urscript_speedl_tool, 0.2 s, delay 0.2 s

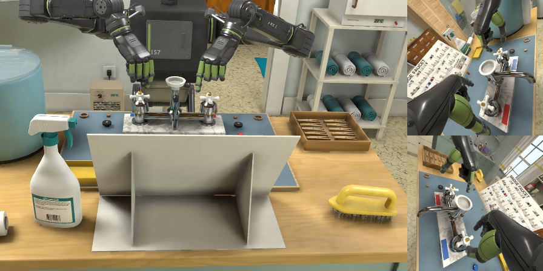R -144 577 1275, 1 100 0, 77 0 -64, 25, tips 15 19 124, 15 74 125, 6 44 74, -10 41 66, -22 39 60. L 58 577 1293, 0 100 0, 61 1 79, 70, tips 15 11 123, 16 -104 124, 6 -43 77, -10 -40 66, -21 -39 59. Base. Camera 744, 3 50 86, 100 -7 0

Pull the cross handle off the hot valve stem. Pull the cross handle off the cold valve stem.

speedl(in_tool([-0.001, -0.001, 0.025, -0.01, -0.02, -0.02]), a=5) # right
rq_move(189) # right
set_thumb([0.000, 0.008, 0.000]) # right
set_index([0.000, -0.005, 0.000]) # right
set_middle([0.000, 0.000, 0.000]) # right
set_ring([0.000, 0.000, 0.000]) # right
set_little([0.000, 0.000, 0.000]) # right
speedl(in_tool([0.001, 0.000, 0.025, 0.00, 0.00, 0.02]), a=5) # left
rq_move(70) # left
set_thumb([0.000, -0.030, 0.005]) # left
set_index([-0.003, 0.028, 0.005]) # left
set_middle([0.000, 0.000, 0.000]) # left
set_ring([0.000, 0.000, 0.000]) # left
set_little([0.000, 0.000, 0.000]) # left
set_base([0.000, 0.000, 0.00])
